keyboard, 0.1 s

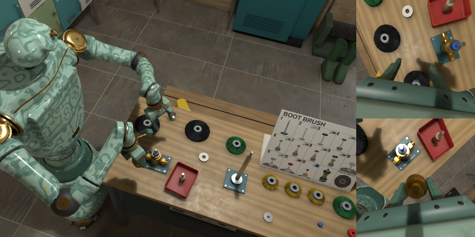R -97 1049 525, 22 97 -2, 66 -17 -73, 52. L 0 1066 725, 29 95 -11, -77 17 -61, 72. Base. Camera 1994, 5 82 58, 100 -6 0

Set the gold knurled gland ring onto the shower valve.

R> d15 f3 w16 i1 j3 x10 L> d5 f10 w20 k3 q6 l3
